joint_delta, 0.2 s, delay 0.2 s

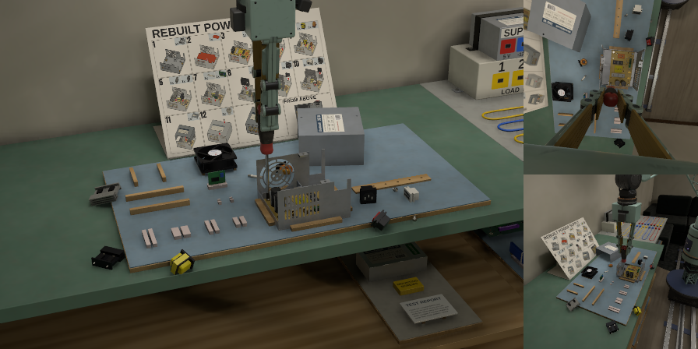R joints -37 52 54 0 73 156, 833 614 210, 1 1 -100, -88 47 -1, 30. Torso joints 66. Base. Camera -223 1558 816, 67 -59 -46, -67 -74 -3

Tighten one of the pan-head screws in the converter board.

R502499496502505230491 B500500500
